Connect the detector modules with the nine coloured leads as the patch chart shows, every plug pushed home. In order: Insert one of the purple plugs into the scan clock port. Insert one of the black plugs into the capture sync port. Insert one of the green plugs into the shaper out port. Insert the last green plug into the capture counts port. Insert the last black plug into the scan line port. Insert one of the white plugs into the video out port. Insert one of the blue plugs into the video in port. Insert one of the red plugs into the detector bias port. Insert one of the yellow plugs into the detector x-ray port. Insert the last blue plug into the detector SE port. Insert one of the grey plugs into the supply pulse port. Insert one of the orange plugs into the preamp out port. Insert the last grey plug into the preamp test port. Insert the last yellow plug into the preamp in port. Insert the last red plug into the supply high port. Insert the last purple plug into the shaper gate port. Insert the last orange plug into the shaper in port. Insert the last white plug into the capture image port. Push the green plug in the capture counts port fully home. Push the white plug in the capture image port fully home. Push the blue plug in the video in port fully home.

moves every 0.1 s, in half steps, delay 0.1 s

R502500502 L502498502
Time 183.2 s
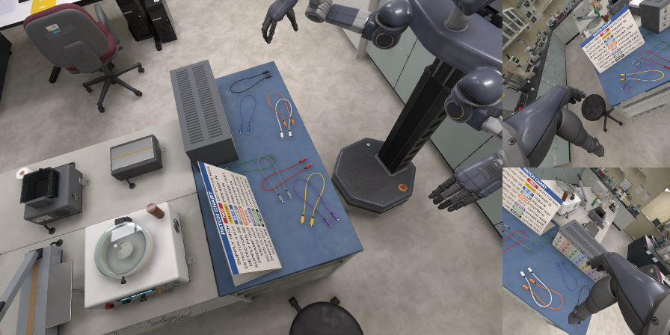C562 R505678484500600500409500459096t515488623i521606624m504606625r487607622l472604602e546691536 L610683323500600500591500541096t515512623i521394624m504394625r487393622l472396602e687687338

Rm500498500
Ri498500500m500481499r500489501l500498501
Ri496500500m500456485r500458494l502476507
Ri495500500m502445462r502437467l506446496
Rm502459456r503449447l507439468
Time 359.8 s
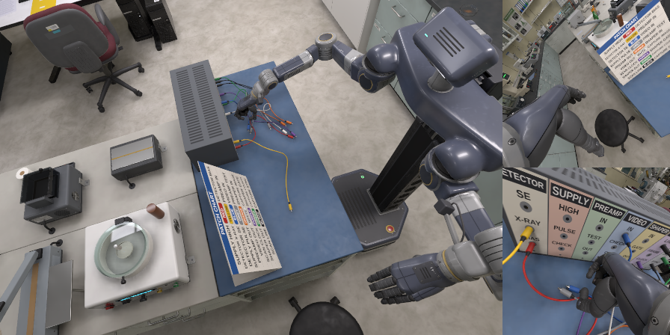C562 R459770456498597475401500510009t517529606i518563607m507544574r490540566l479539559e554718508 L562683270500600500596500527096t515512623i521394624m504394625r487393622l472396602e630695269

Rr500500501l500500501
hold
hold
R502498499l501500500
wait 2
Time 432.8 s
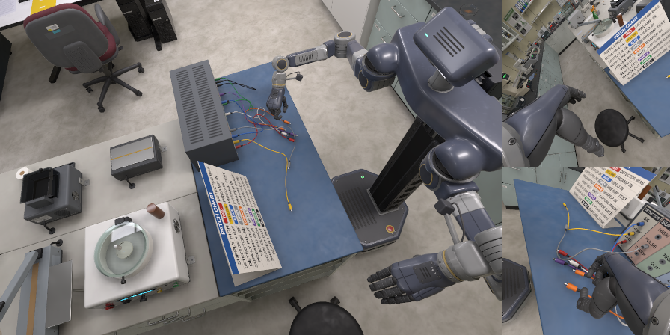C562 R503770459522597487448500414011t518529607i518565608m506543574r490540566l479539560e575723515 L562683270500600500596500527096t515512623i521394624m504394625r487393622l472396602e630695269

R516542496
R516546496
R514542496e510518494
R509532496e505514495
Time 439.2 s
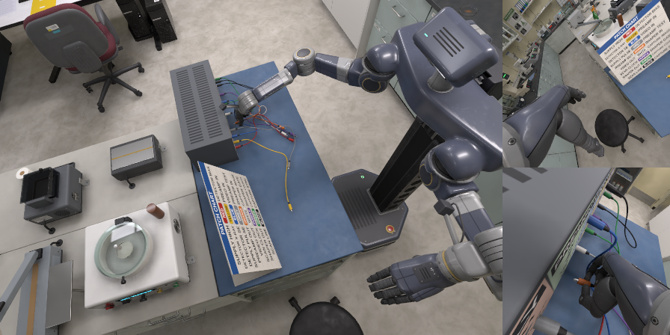C562 R449774455484596475478521595000t517535607i519556608m506545562r490543555l478542551e529715485 L562683270500600500596500527096t515512623i521394624m504394625r487393622l472396602e630695269

hold
hold
hold
hold
R490500497500508500500e486494482
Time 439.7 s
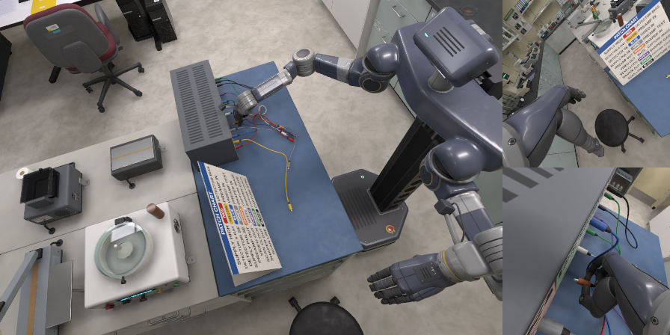C562 R448774455484595475478521595000t517535607i519556608m506545562r490543555l478542551e529715485 L562683270500600500596500527096t515512623i521394624m504394625r487393622l472396602e630695269

R481500495500512500500e478490469
R481498495500508500500
R484498498
R488498497
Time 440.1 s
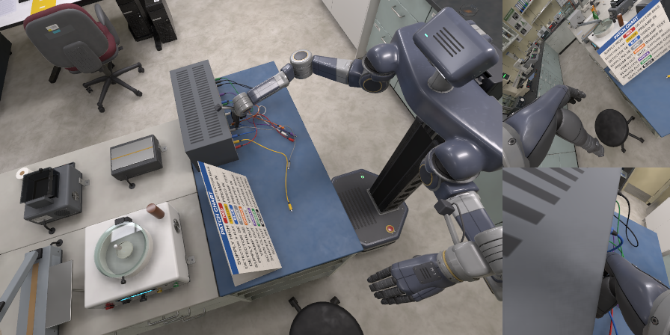C562 R445774454482596476483521596000t517535607i519556608m506545562r490543555l478542551e526714481 L562683270500600500596500527096t515512623i521394624m504394625r487393622l472396602e630695269

R492498498
R493498496
R491498493t502510495i501490494
R491498493t503512494i502488493r500500501
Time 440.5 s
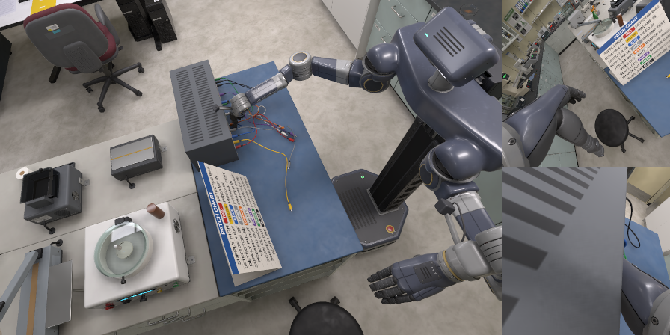C562 R443774453482596476484521596000t516535606i519556608m506545562r490543555l478542551e524714478 L562682270500600500596500527096t515512623i521394624m504394625r487393622l472396602e630695269

R490498491t503514492i503486491
R488498490t503515491i503485490
R488498490t504517490i504483489
R486500490t504518489i504482488r500500499
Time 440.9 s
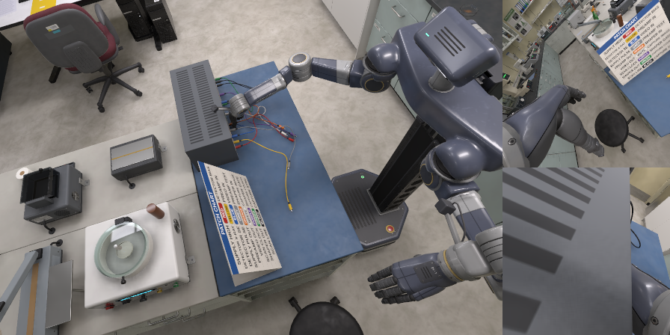C562 R442774453483596476484521597000t515536606i519556608m506545562r490543556l478542551e523714476 L563682270500600500596500527096t515512623i521394624m504394625r487393622l472396602e630695269

R484500489
hold
hold
hold
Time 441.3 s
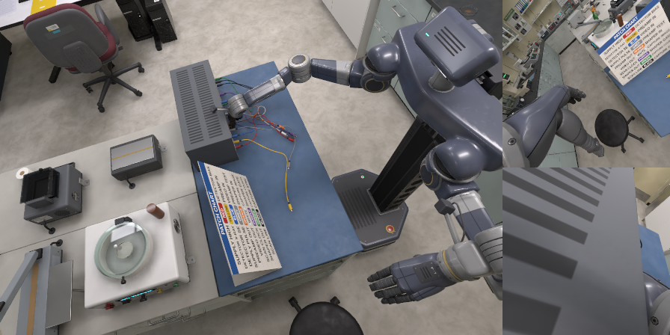C562 R440774452482596476484521597000t515536606i518556608m506545562r490543556l478542551e523714475 L562683270500600500596500527096t515512623i521394624m504394625r487393622l472396602e630695269

R502498499
R512498503
R512498503
hold
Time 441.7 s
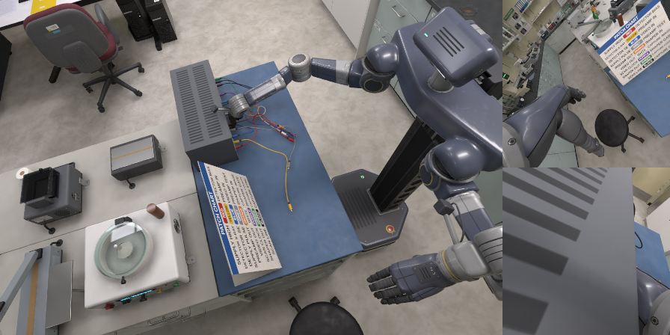C562 R441774452482595476483521596000t516536606i519556608m506545562r490543556l478542551e524714477 L562683270500600500596500527096t515512623i521394624m504394625r487393622l472396602e630695269

R508498502
hold
Rt503518489
Rt502513493i502488492m500499503r500499502l500499501
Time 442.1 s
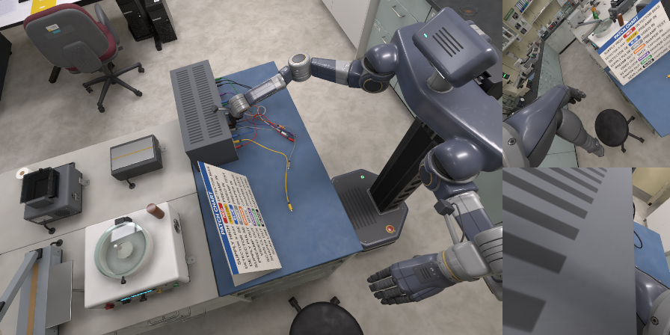C562 R441774452482595476483521596000t517536606i519556608m506545562r490543556l478542551e524714477 L562683270500600500596500527096t515512623i521394624m504394625r487393622l472396602e630695269

Rt501502498i500500497m500498507r500499504l501498506
Rt501494500i499509499m500500508r500498508l501498505
Rt500492500i497510499m500500509r500499505
Rt500492501i498509501l500500502
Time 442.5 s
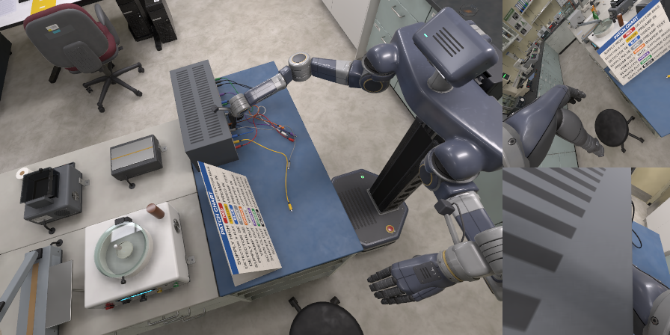C562 R442774453482595476483521596004t518533606i519561607m506544570r490541562l479539556e524714477 L562683270500600500596500527096t515512623i521394624m504394625r487393622l472396602e630695269

Rt500496501i499503501r500500502l500500502
Rt500499500
R502498501t500501500i500499500r500500502l500500502
R508490502
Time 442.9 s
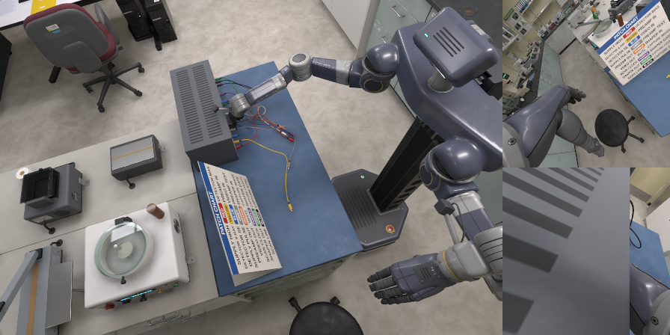C562 R442774453482595476483521596013t518527607i518566608m506544574r490541564l479539558e524714478 L562683270500600500596500527096t515512623i521394624m504394625r487393622l472396602e630695269

R515480504r500499501
R524466505r500499501l501500501
R534452499502496501500e509474526
R543442487502490501500
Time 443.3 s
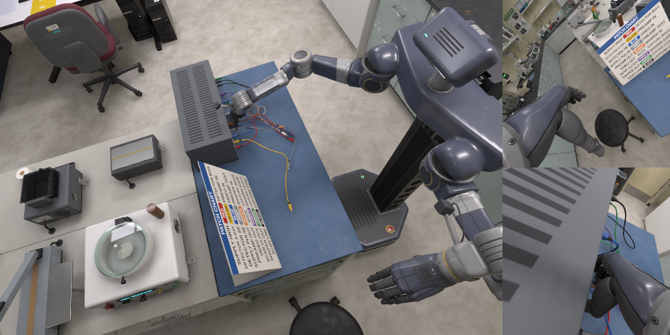C562 R446768453482595476483521596011t518528607i518566608m506544574r490540566l479539559e525713481 L562683270500600500596500527096t515512623i521394624m504394625r487393622l472396602e630695269

R552436471502484501500
R561434453504474501500
R571438441506466502500e511468520
R582448432507458504500e513472520
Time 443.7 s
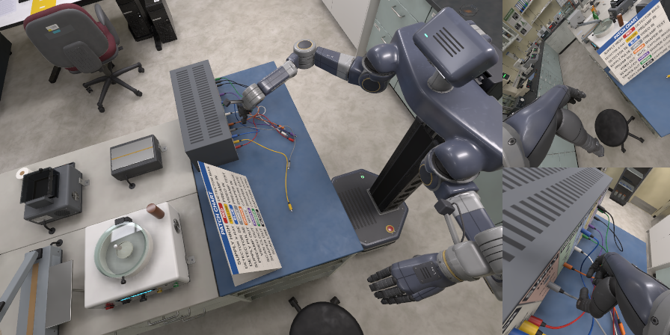C562 R458755445484596477467517593011t518528607i518566608m506544574r490540566l479539560e529707487 L562683270500600500596500527096t515512623i521394624m504394625r487393622l472396602e630695269

R588462425509452507500e510480515
R591480422507450506500e507490506
R593498422507450506500e503498505
R590520424504452507500e497510495 Le498500499
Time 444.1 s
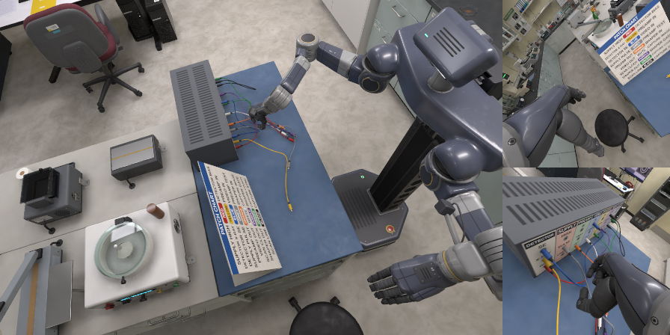C562 R477748429488597478436510577011t518528607i518566608m506544574r490540566l479539560e531702491 L562682270500600500596500527096t515512623i521394624m504394625r487393622l472396602e630695269

R586542424504454507500e491520487
R580558429502456507500e489526480
R577568434502460507500e487536480
R571566441501468504500e483534472
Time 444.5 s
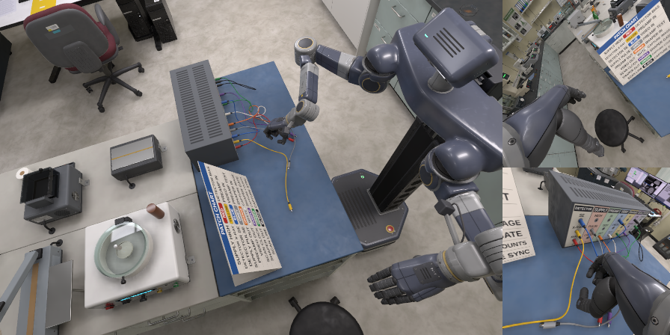C562 R495758412489597477414503551011t518528607i518566608m506544574r490540566l479539560e530705489 L562683270500600500596500527096t515512623i521394624m504394625r487393622l472396602e630695269

R562558449501476504500e480532461
R543542464499486502500e485524467
R527526478500494500500e489518478
R515512492
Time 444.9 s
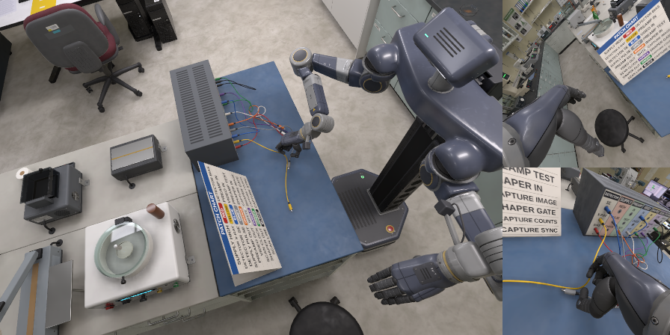C562 R506769402490597476407500537011t518528607i518566608m506544574r490540566l479539560e526712482 L562683270500600500596500527096t515512623i521394624m504394625r487393622l472396602e630695269

hold
hold
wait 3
R499500504
hold
